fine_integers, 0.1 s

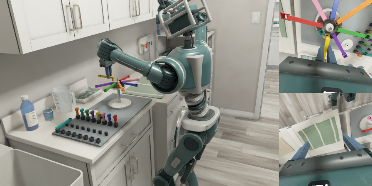R 346 -331 419, 0 0 -100, 0 100 0, 110. L 512 103 203, 1 0 -100, -8 100 0, 11. Base. Camera -471 1254 680, 51 -77 -37, -85 -53 -6
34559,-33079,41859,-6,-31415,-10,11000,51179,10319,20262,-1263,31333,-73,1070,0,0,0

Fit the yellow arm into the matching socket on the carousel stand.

34560,-33078,41860,-6,-31416,-9,11000,51317,10346,19062,-1272,31331,-78,0,-8,14,0
